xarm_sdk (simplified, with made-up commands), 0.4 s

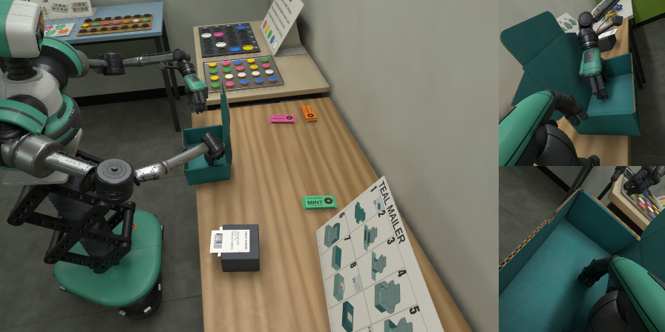R 553 -46 817, 0 0 -100, 3 100 0, 69, tips 15 5 124, 24 89 125, 7 88 124, -10 40 66, -21 39 60. L 513 191 925, -6 -30 -95, -49 84 -24, 51, tips 15 -14 124, 24 -80 126, 6 -80 125, -10 -40 66, -21 -39 59. Base. Camera 573 -974 1706, 10 71 -70, 99 -16 -3
right.set_servo_cartesian([552.7, -45.9, 816.7, 179.9, 0.0, 178.5])
right.set_gripper_position(613)
right.move_thumb(15.2, 4.6, 124.2)
right.move_index(23.8, 89.3, 125.3)
right.move_middle(6.8, 88.4, 124.5)
right.move_ring(-9.5, 39.8, 65.8)
right.move_little(-21.3, 38.7, 59.7)
left.set_servo_cartesian([513.2, 191.2, 924.9, -166.0, -11.3, -152.5])
left.set_gripper_position(449)
left.move_thumb(15.2, -14.0, 124.0)
left.move_index(24.2, -79.8, 125.5)
left.move_middle(6.4, -79.5, 125.1)
left.move_ring(-10.0, -40.0, 66.0)
left.move_little(-21.4, -38.6, 59.2)
base.move(0.0, 0.0, 0.0)

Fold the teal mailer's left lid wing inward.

right.set_servo_cartesian([552.8, -48.5, 805.4, 181.1, -0.1, 178.3])
right.set_gripper_position(631)
right.move_thumb(14.3, 3.6, 124.2)
right.move_index(23.6, 89.6, 125.4)
right.move_middle(5.8, 90.4, 126.5)
right.move_little(-21.1, 38.6, 59.7)
left.set_servo_cartesian([531.4, 193.5, 929.9, -166.6, -18.6, -143.3])
left.set_gripper_position(451)
left.move_thumb(15.3, -13.9, 124.0)
left.move_index(24.6, -80.3, 125.7)
left.move_middle(6.6, -79.7, 125.8)
left.move_ring(-10.1, -40.0, 65.7)
left.move_little(-20.7, -38.7, 58.4)
base.move(0.2, 0.1, 0.0)
